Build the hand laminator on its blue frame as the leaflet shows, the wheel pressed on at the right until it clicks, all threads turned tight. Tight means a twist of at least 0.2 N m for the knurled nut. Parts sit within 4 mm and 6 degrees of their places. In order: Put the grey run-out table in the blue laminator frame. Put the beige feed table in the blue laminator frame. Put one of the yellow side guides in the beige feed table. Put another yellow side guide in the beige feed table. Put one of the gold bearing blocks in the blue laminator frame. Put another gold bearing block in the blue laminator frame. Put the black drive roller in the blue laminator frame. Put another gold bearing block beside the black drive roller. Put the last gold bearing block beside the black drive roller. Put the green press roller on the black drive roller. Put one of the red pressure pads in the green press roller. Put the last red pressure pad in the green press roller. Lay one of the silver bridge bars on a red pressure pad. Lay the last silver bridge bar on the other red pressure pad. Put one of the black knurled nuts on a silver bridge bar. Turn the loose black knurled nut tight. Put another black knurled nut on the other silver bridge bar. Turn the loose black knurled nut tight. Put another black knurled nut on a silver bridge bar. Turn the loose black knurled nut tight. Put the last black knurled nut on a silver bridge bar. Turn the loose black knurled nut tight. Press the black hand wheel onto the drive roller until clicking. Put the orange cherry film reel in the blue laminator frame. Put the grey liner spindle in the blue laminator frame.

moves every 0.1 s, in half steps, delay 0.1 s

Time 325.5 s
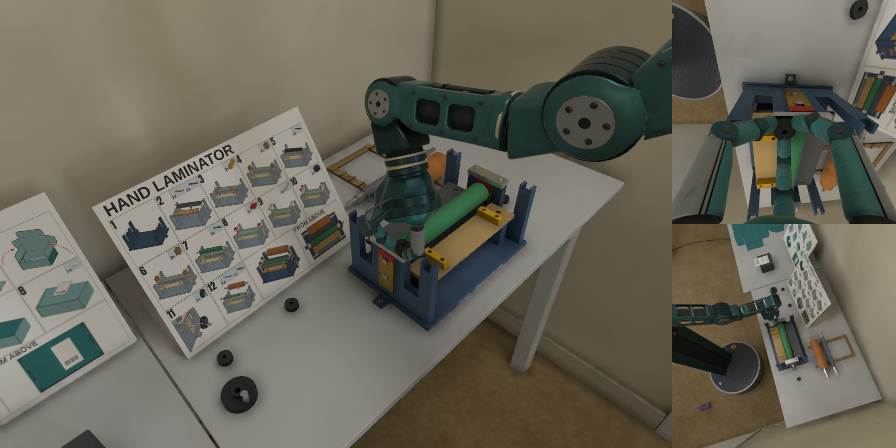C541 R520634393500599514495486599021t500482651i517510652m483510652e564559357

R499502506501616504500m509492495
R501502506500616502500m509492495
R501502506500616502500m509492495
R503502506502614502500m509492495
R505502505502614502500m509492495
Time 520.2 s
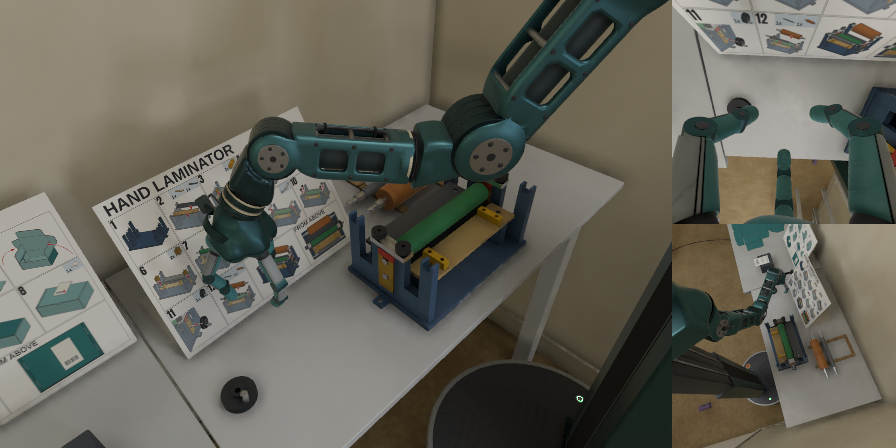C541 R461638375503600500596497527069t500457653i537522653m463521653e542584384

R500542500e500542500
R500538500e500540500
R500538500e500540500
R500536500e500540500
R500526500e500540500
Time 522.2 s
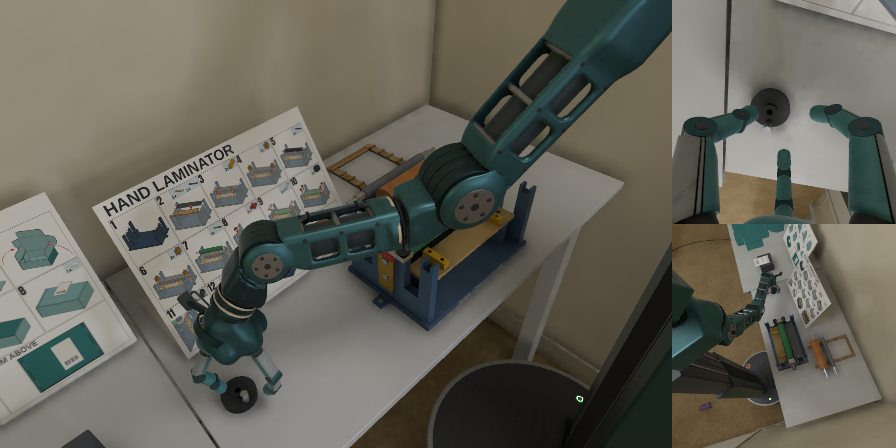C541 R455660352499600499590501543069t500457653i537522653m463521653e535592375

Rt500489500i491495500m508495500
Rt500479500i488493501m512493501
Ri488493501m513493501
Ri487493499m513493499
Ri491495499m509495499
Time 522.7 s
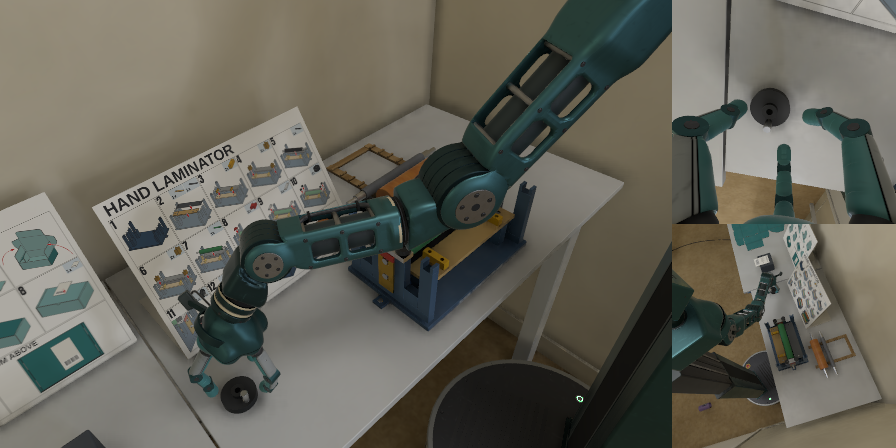C541 R455660352499600499590501543065t500438653i526515654m474515654e535592375

hold
hold
hold
hold
R502520500500500502500
R502538500
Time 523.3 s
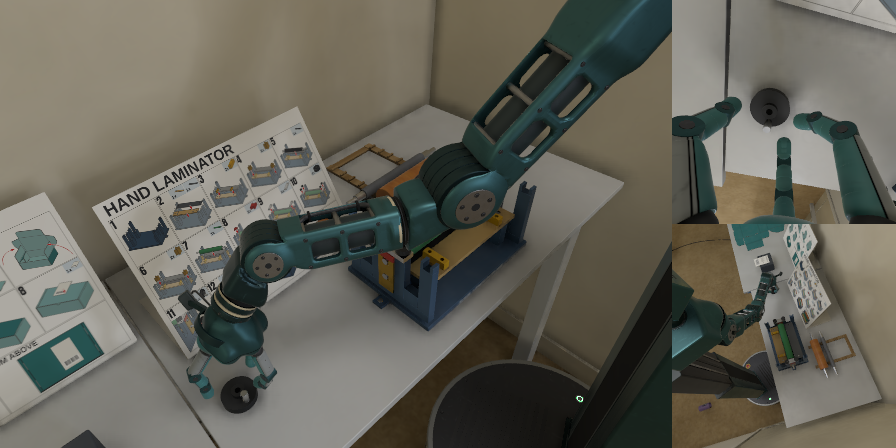C541 R455660352499600499590501543055t500437653i519511652m481511653e535592375

R502544500
R498538500
R500524500
R500508500
hold
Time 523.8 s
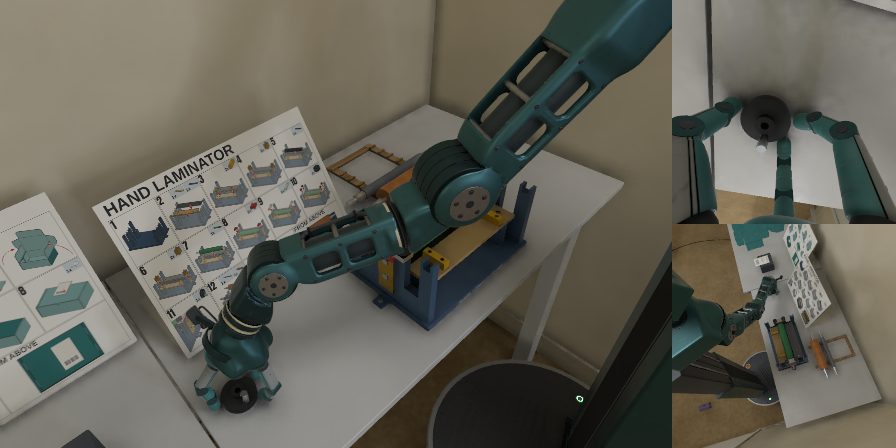C541 R455669352499600499590502543054t500437653i519511652m481511652e533591374

hold
Rt500510500i491495501m509495501
hold
hold
Rt500508499i497498500m503498500
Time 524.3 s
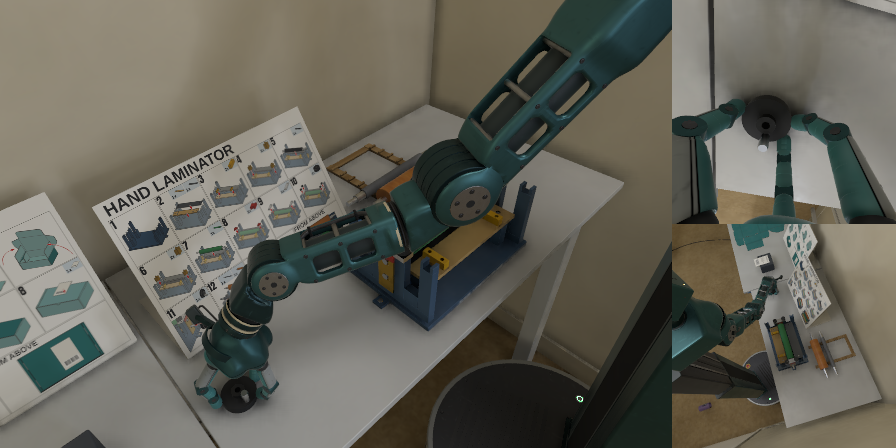C541 R455668352498600499590502543046t500441653i515509655m485509655e533590374

Rt500512499i498498500m502497500
Rt500516498i499497500m502497500
hold
Rt500504500
Rt500506500
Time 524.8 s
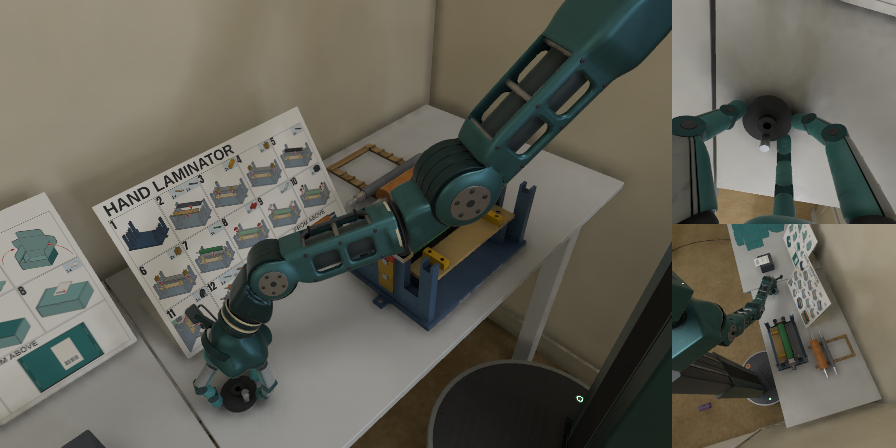C541 R455668352498600499590502543045t500443652i516509656m485509656e533590374

Rt500508501
Rt500512501
Rt500516500
Rt500518499i497498499
R502506502t500521498
R502502502
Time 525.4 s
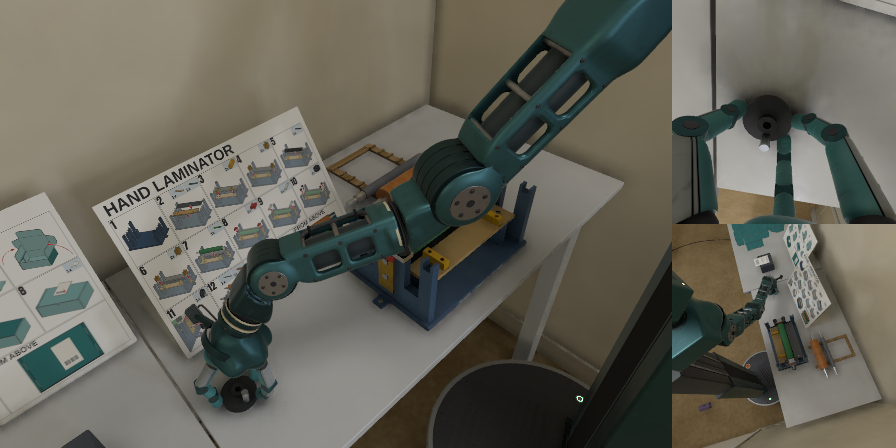C541 R455668352498600499590502543045t500444653i516509656m484509656e533591374

R502494502502498500500
R500486502503494504500
R493474507507482509500t500501499
R488466514514468514500i492496497
R481462519520454521500t500499498i492496497m506498498
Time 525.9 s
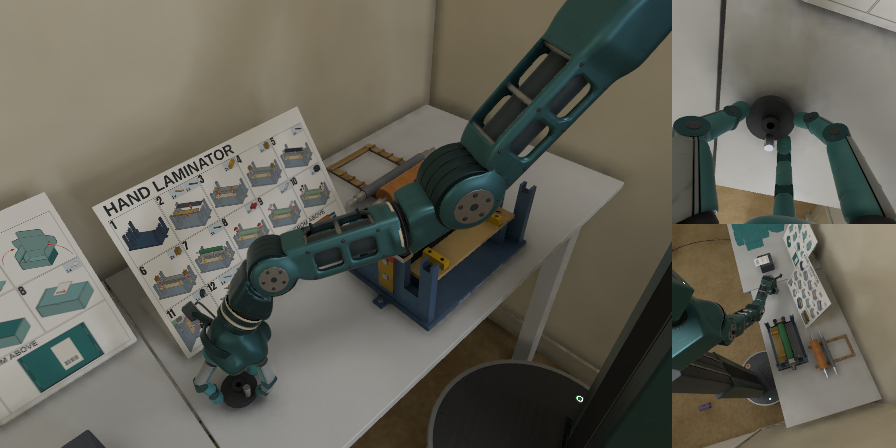C541 R454664353494600503585503552047t500445653i518511657m483510657e536593375

R477458524524444527500t500502498i494497497m505498498
R476456526527440530500t500505499i495497498m505498498
R474454526525438530500t500509500
R476454528525438530500
R478454530525438530500
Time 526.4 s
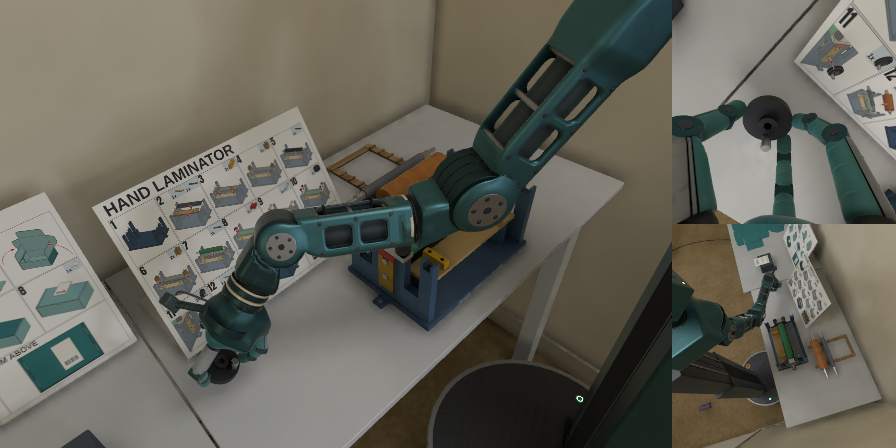C541 R447652360464592514546504589046t500444651i517510656m484509656e542597380

R480454529523436531500t500503502
R481454531521436531500t500505502
R481452533521438533500t500508503
R481450533523438533500t500511501
R483452531524438535500t500513500
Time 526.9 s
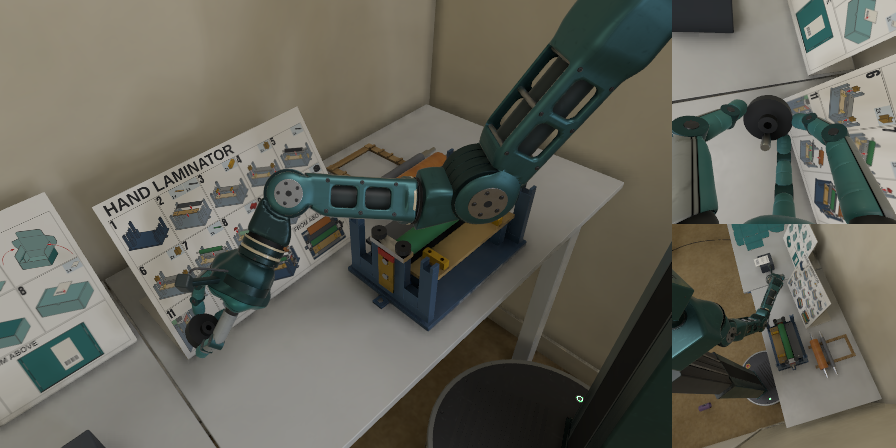C541 R441639368433574502490489599046t500444654i517510656m484510656e544599387

R483450531524440535500t500514498
R485450533524442535500
R485450533524442535500
R488458528519452529500
R491466522514464522500
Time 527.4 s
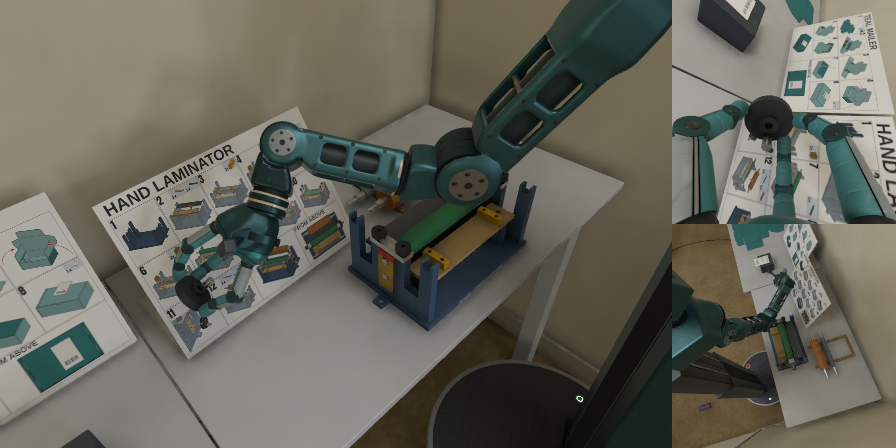C541 R437625376419552474449458575046t500445653i517510656m483510657e539596395

R496482511508480511500
R498494502
hold
hold
B497500500
